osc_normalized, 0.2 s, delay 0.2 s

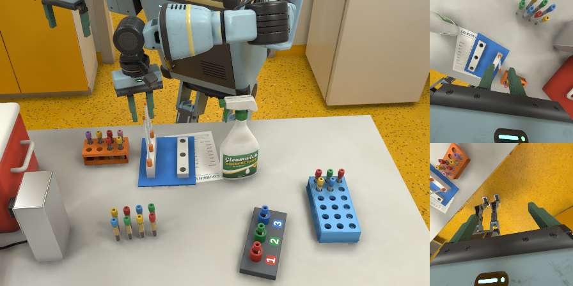R 338 -269 303, 0 0 -100, 0 -100 0, 110. L 512 74 228, 10 10 -99, 69 -72 0, 30. Base. Camera 1258 617 960, -67 -31 -67, -42 91 0

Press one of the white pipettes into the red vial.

[0.000, 0.000, 0.000, 0.000, 0.000, 0.000, -1.00, -0.003, 0.005, -0.086, 0.000, 0.000, 0.000, 0.45, 0.000, 0.000, 0.000]
